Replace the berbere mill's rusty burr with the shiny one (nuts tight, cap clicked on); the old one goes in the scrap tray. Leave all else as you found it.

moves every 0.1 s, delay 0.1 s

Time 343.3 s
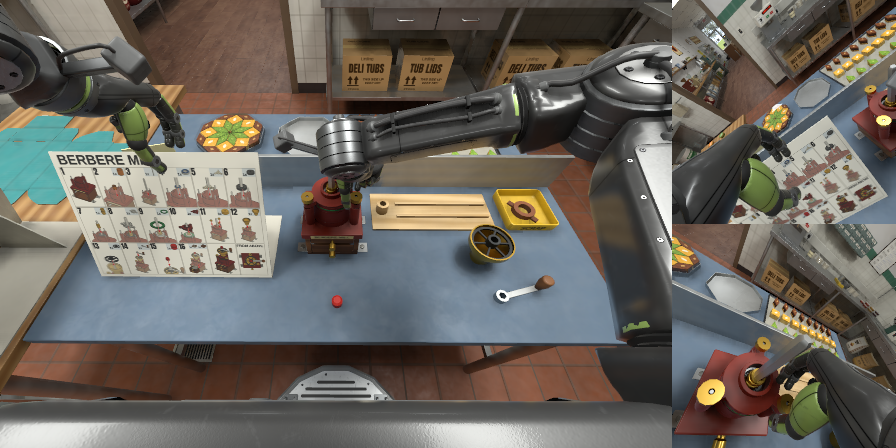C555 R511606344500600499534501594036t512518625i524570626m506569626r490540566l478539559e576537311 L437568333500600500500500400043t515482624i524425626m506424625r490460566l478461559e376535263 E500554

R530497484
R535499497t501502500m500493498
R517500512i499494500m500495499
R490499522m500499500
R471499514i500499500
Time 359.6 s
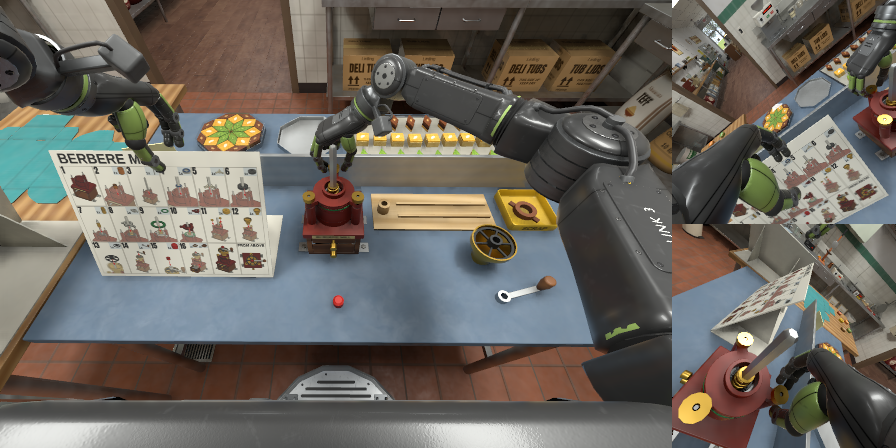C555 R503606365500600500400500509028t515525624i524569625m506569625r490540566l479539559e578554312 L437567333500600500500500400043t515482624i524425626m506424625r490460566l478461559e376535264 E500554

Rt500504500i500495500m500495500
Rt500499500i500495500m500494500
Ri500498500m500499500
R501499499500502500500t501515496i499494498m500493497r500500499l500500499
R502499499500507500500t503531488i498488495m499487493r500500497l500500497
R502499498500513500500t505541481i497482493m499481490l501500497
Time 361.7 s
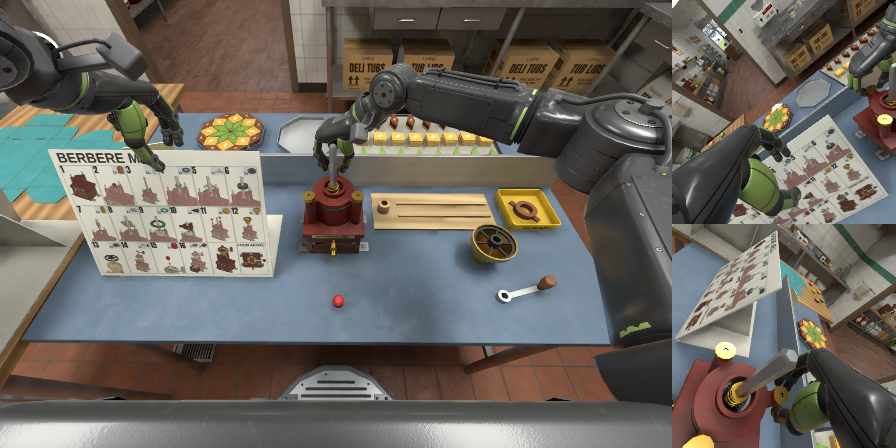C555 R502606365500600500410500543024t513526624i525565625m508566625r490540558l478540553e584549310 L437567333500600500500500400043t515482624i524425626m506424625r490460566l478461559e376535264 E500554

Rt502467500i499534500m499533500r500501505l500501504
Rt501474498m499527499r500500504l500500503
Ri499512499r500500504
Ri499505498l500500502
Rm500501500r500500502l501499502
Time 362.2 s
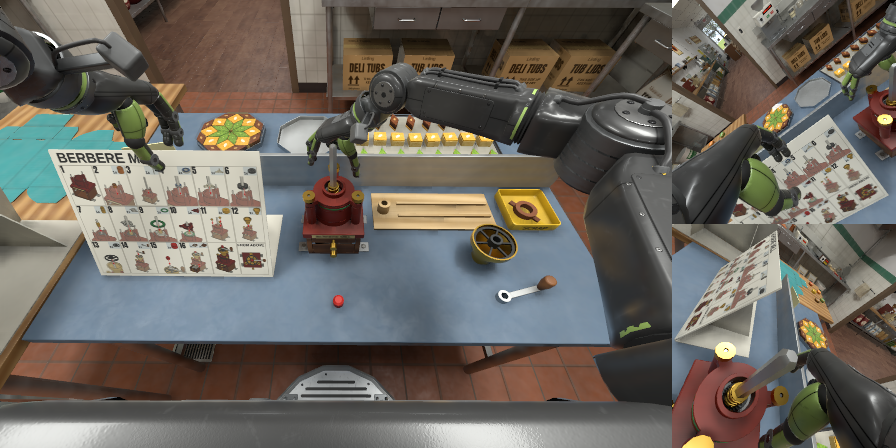C555 R502606365500600500410501543096t515490623i524603625m507605625r490540564l478540557e584549310 L437567333500600500500500400043t515482624i524425626m506424625r490460566l478461559e376535264 E500554

hold
hold
hold
hold
hold
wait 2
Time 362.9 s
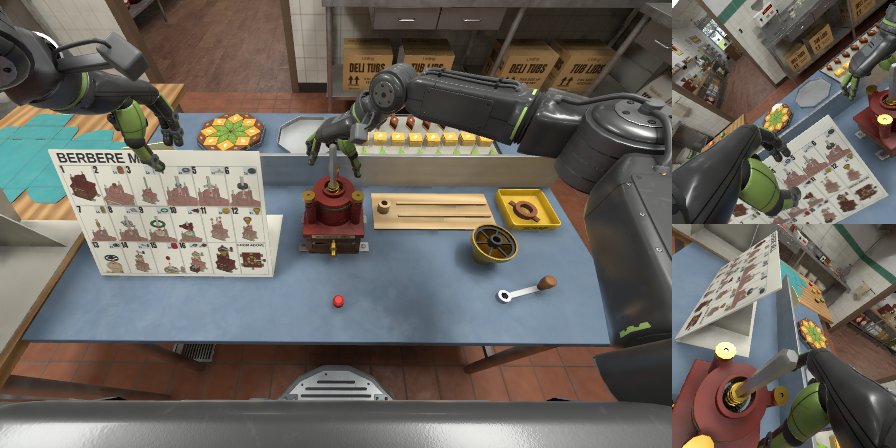C555 R502606365500600500410501543096t515488622i523602626m506606625r490540566l479539559e584549310 L437567333500600500500500400043t515482624i524425626m506424625r490460566l478461559e376535264 E500554

hold
R501497499
R501488499
R502477498
R508470496500502500500
R518471493500505500500
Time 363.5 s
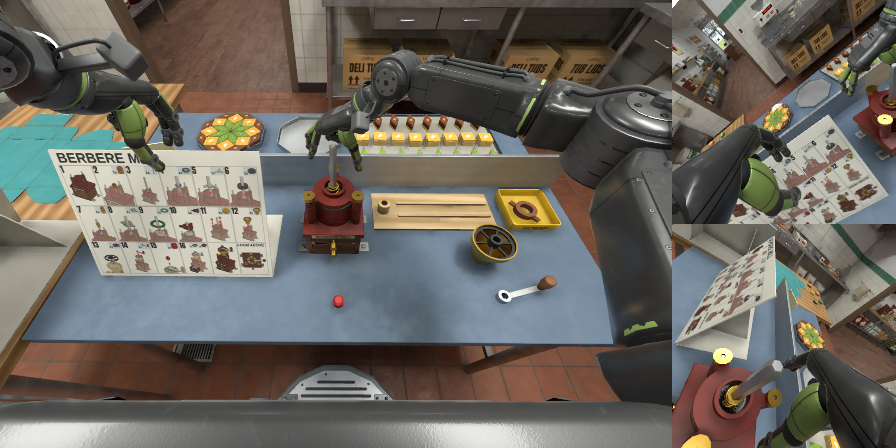C555 R503599365500600500410500543096t515488622i523602626m507606625r490540566l479539559e584547310 L437567333500600500500500400043t515482624i524425626m506424625r490460566l478461559e376535263 E500554

R533482488500509500500e531484486
R545496482500512500500e542490479
R551505481500514501500e544496475
R551509480500515501500e543498471
R549509480500516500500
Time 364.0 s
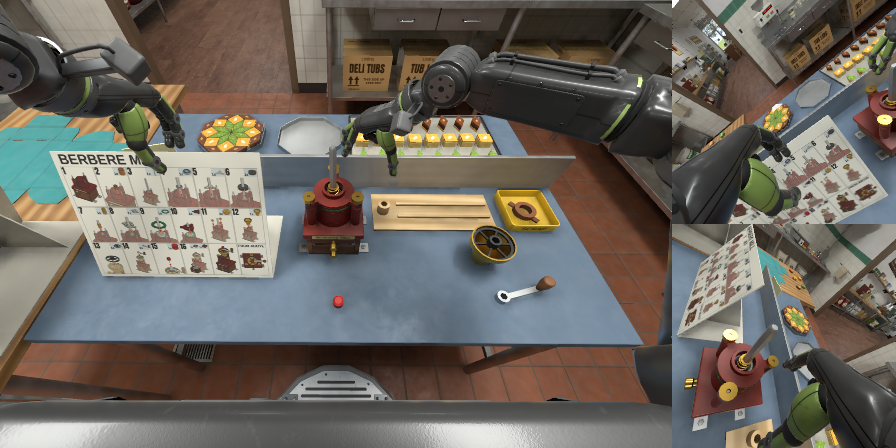C555 R523596357500600500421500561096t515488622i523602626m507606625r490540566l479539559e602541301 L437568333500600500500500400043t515482624i524425626m506424625r490460566l478461559e376535264 E500554

R548510481499517500500
R548511481499518500500
R548512482500518500500
R547513482500518499500
R546513482499519499500e523504466
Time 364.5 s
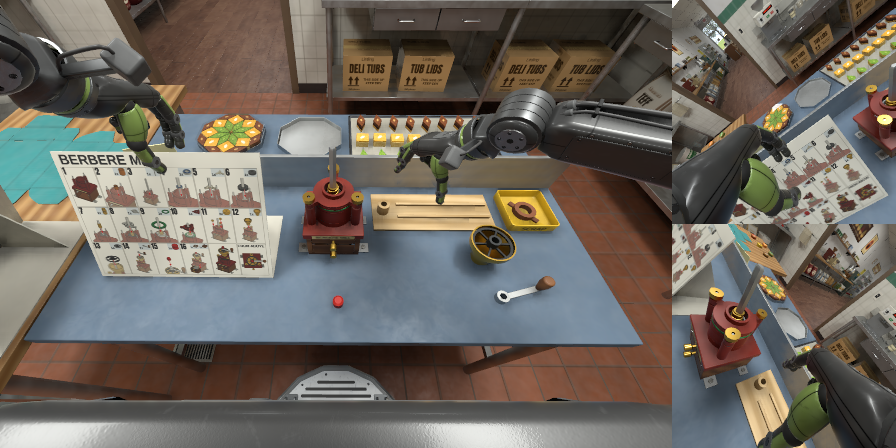C555 R550603348500600501445499584096t515488622i523602626m507606625r490540566l479539559e622543283 L437568333500600500500500400043t515482624i524425626m506424625r490460566l478461559e376535264 E500554

R546513482499519500500
R547514481500518500500
R547515481500517500500
R547518482499517500500
R547520482500516500500
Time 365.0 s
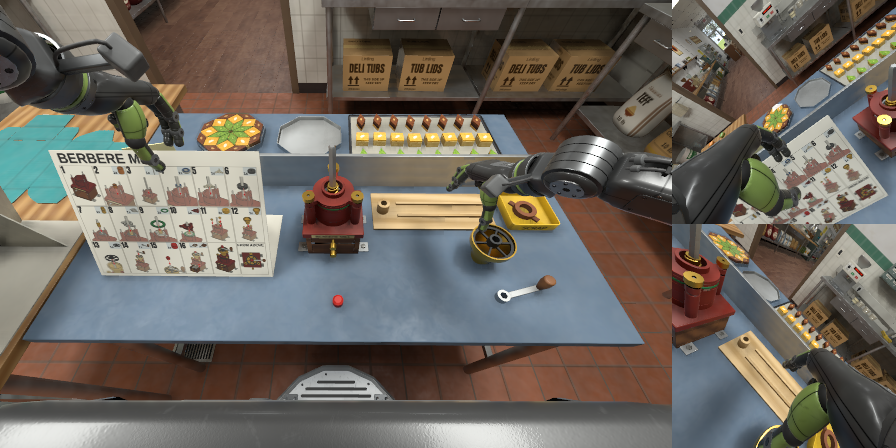C555 R575610338499600500477500597096t515488622i523602626m507606625r490540566l479539559e633547262 L437567333500600500500500400043t515482624i524425626m506424625r490460566l478461559e376535264 E500554

R545522482500514499500
R538525485500512499500
R530526488500510500500
R517516493500506500500
hold
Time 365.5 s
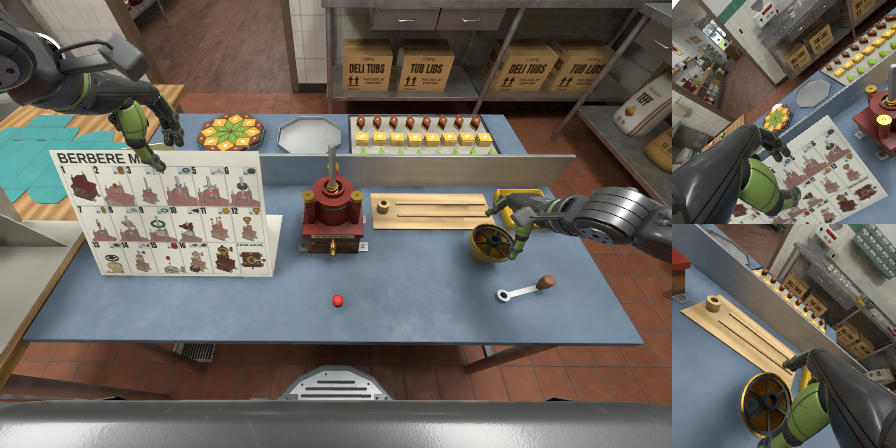C554 R595623331499600500500500600096t515488622i523602626m507606625r490540566l479539559e637551246 L437567333500600500500500400043t515482624i524425626m506424625r490460566l478461559e376535264 E500554

R500499499
hold
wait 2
R499499499
R498499500
hold
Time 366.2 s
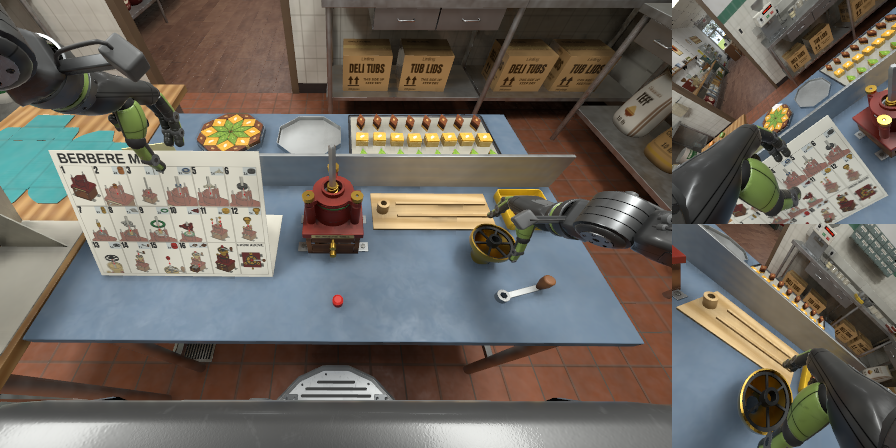C555 R596623331500600500501500600096t515488622i523602625m507606625r490540566l479539559e637551246 L437567333500600500500500400043t515482624i524425626m506424625r490460566l478461559e376535264 E500554

hold
hold
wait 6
R499510500
R499520500
R499523500e499500511
